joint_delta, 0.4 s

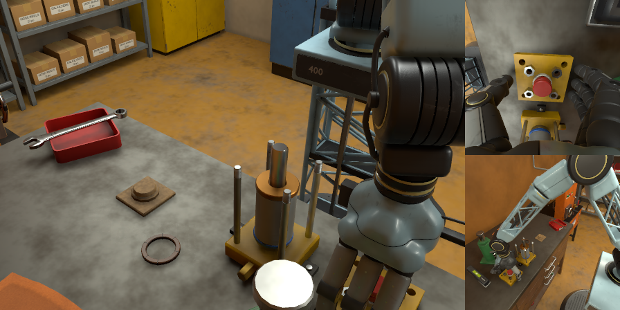R joints -18 32 10 109 -7 40 33, 622 275 931, -1 1 -100, 100 -2 -1, 117, tips 0 -71 176, 30 69 178, 0 69 178, -30 69 178. Torso joints 491. Base. Camera 1010 342 1398, -65 -49 -58, -61 79 0

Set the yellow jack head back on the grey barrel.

R499505499502499492501497t500503500i500499500m500498500r500499500 B500500500
